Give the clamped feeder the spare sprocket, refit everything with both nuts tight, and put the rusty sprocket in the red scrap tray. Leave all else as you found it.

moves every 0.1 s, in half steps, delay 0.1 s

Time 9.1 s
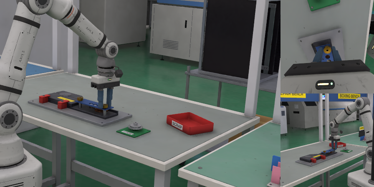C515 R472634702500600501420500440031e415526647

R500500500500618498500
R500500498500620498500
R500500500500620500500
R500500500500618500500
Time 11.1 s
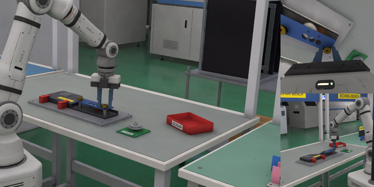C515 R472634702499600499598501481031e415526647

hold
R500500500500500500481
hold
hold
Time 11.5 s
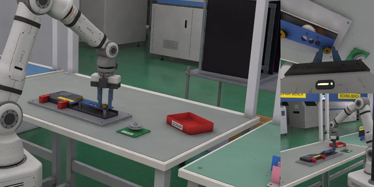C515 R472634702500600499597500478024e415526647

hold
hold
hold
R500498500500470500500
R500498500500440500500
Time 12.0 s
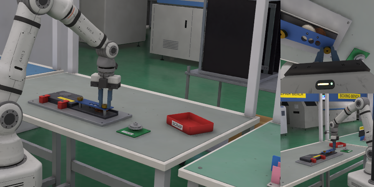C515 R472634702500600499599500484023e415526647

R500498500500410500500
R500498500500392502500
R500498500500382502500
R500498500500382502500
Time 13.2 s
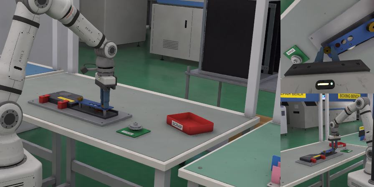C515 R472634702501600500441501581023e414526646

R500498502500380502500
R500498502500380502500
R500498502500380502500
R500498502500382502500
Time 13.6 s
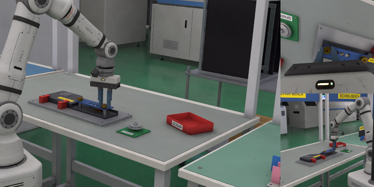C515 R472634702501600501402501521023e414526646

R499498502500382502500
R499498502500380502500
R499498502500380502500
R499498502500380502500
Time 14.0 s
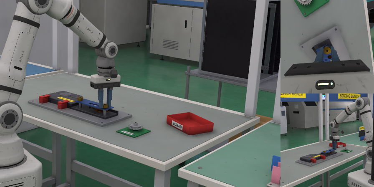C515 R472634702501600501419501442023e415526646

R499498502500382502500
R498498500500382502500
R498498500500380502500
R498498500500382502500
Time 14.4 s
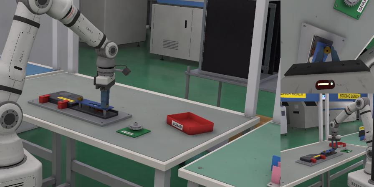C515 R472634702500600501498501400023e415526646

R498498500499398502500
R498498500499420502510
R498498500500454502508
R498498500500482502500
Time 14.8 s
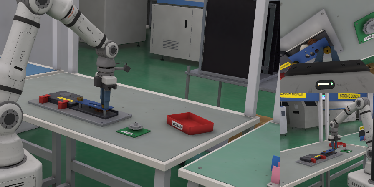C515 R472634702500600500551500414023e415526647

hold
R500500500498504500500
R500500500500528500500
R500500500500558500500
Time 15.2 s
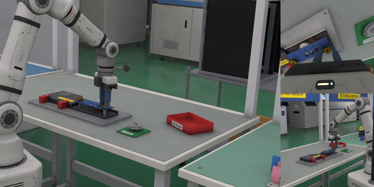C515 R472634702499600500548500412031e415526647

R500500498500588500500
R500500500498608500500
R500500500500618500500
R500500500500620500500
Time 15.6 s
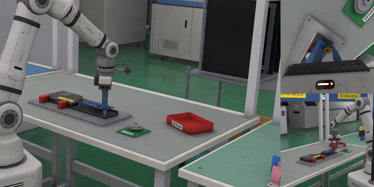C515 R472634702499600500491500400031e415526647

R500500498498618499500
R500500500498618499500
R500500500500618500500
R500498500500620500500
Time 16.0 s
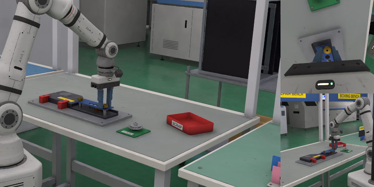C515 R472634702500600501420500439031e415526647

R500498500500620500500
R500500502498620500500
R500500500498620500500
R500500498498618499500
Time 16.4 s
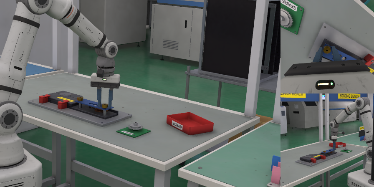C515 R472634702500600501402500518031e415526646

R500500500500618498500
R500500500500620498500
R500500500500620500500
R500500500500620500500
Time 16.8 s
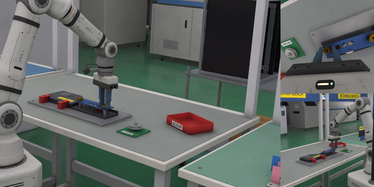C515 R472634702501600500456501590031e415526647

R500500500500618500500
R500500498500618500500
R500500500500620500500
R500498500500620498500
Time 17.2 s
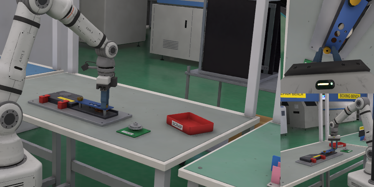C515 R472634702500600500527500596031e415526647

R500498500498620499500
R500498500500618500500
R500500500500618500500
R500500500500616500500
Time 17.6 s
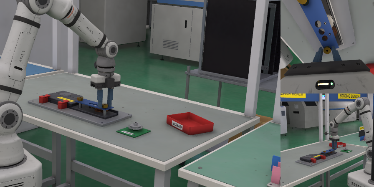C515 R472634702500600499589500545031e415526647

R498500500500602500500
R500500500500582498500
R500500498500548498500
hold
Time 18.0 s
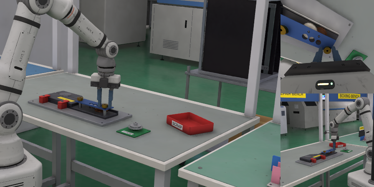C515 R472634702500600500598500481031e415526647

hold
R500498500500500500481
hold
hold
hold
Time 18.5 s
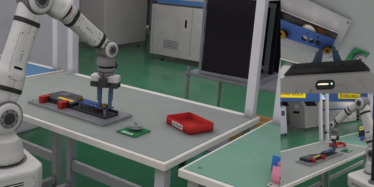C515 R472634702500600500597500478026e415526647

hold
hold
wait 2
R498500500500470502500
R500500500500440502500
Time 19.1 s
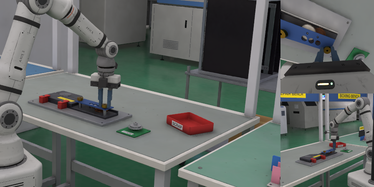C515 R472634702500600500599500484023e415526647

R500500500500410502500
R500500500500392502500
R500500500500382502500
R500500500500382502500
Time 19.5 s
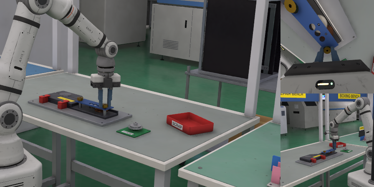C515 R472634702501600499590500543023e415526647

R500500500500382502500
R500500500500380502500
R500500500500380502500
R500500500500380502500
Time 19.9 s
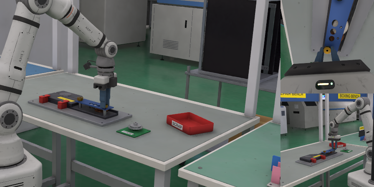C515 R472634702501600500530500595023e414526647

R500500500500380502500
R500500500500382502500
R500500500500382502500
R500500500500380502500
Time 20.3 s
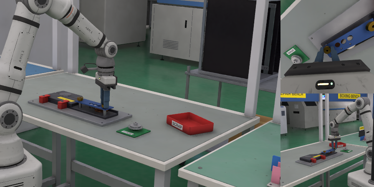C515 R472634702501600500441500581023e414526646

R500500500500380502500
R500500500500380500500
R500500500500380502500
R500500500500380502500
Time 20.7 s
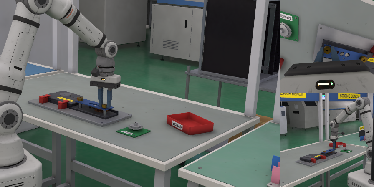C515 R472634702501600501402501521023e414526646

R498500500500382502500
R498500500500382502500
R498500500500380502500
R498500500500380502500
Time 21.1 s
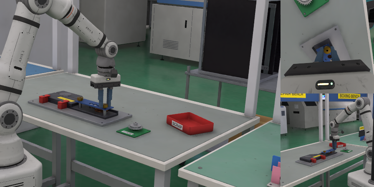C515 R472634702500600501418501442023e414526646

R498500500500380502500
R498500500500382502500
R498500500500382502500
R498500500500384502500
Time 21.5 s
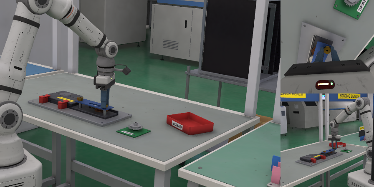C515 R472633702500600500488500401023e415526646

R498500500500398502500
R498500500500418502510
R498500500500452502508
hold
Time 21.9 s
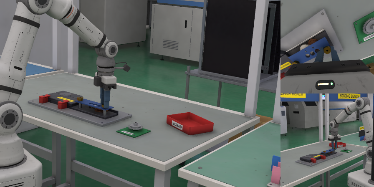C515 R472633702500600500551500414023e415526646

R500500500
R502500500500506502500
R500500500500530500500
R500500500498562500500
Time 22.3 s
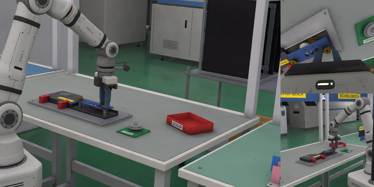C515 R472634702499600500547501412031e415526647

R500498500498592500500
R500500500500610500500
R500500500500616498500
R500498500500618498500
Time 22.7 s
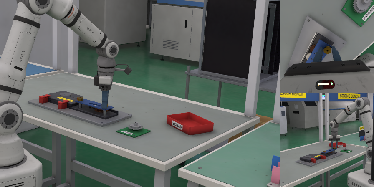C515 R472634702499600501488501401031e415526647

R500498500498620500500
R500500500500620500500
R500500500500620500500
R500500500500618500500
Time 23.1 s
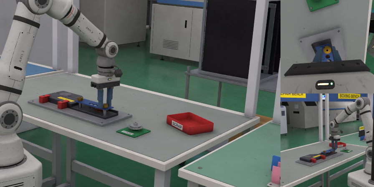C515 R472634702500600501419501442031e415526646

R500500500498618500500
R500500500498620500500
R500500500498620499500
R500500498500620498500
